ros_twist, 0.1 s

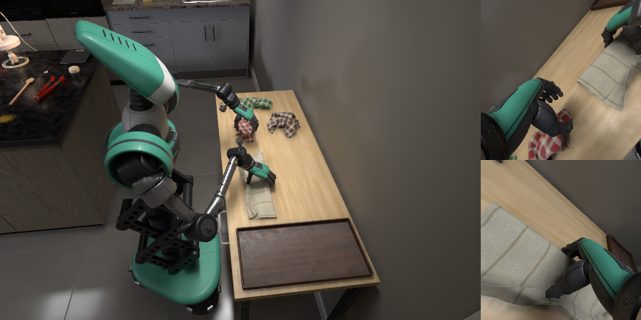R 442 0 877, 0 0 -100, 100 -2 0, 86, tips 15 -5 125, 21 95 127, 4 98 125, -12 99 122, -28 99 105. L 404 259 969, -1 -1 -100, -95 31 1, 60, tips 15 -9 124, 21 -84 125, 4 -85 125, -13 -85 121, -28 -87 110. Base. Camera 268 -848 1863, 7 71 -70, 99 -10 0

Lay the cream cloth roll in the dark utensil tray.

right_twist: {linear: {x: 0.000, y: 0.000, z: 0.000}, angular: {x: 0.00, y: 0.00, z: 0.00}}
right_gripper: {position: 0.088}
right_thumb: {thumb_x: 0.000, thumb_y: 0.000, thumb_z: 0.000}
right_index: {index_x: 0.000, index_y: 0.022, index_z: 0.000}
right_middle: {middle_x: 0.000, middle_y: 0.000, middle_z: 0.000}
right_ring: {ring_x: 0.000, ring_y: 0.000, ring_z: 0.000}
right_little: {little_x: 0.000, little_y: -0.019, little_z: 0.011}
left_twist: {linear: {x: 0.000, y: 0.000, z: 0.000}, angular: {x: 0.00, y: 0.00, z: 0.00}}
left_gripper: {position: 0.060}
left_thumb: {thumb_x: 0.000, thumb_y: 0.000, thumb_z: 0.000}
left_index: {index_x: 0.000, index_y: 0.000, index_z: 0.000}
left_middle: {middle_x: 0.000, middle_y: 0.000, middle_z: 0.000}
left_ring: {ring_x: 0.000, ring_y: 0.000, ring_z: 0.000}
left_little: {little_x: 0.000, little_y: 0.000, little_z: 0.000}
cmd_vel: {linear: {x: 0.000, y: 0.000}, angular: {z: 0.00}}
